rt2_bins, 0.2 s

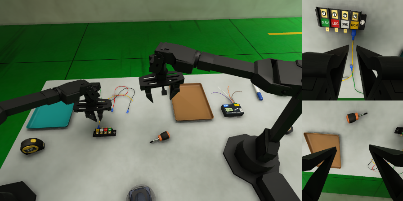R 294 -138 1052, 0 -5 -100, 3 100 -5, 66. L 357 138 901, -2 3 -100, 13 99 2, 15. Camera -85 -16 1514, 62 -13 -77, -21 -98 0

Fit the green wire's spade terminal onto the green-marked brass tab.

0 128 128 128 128 128 128 0 151 127 139 125 126 138 197
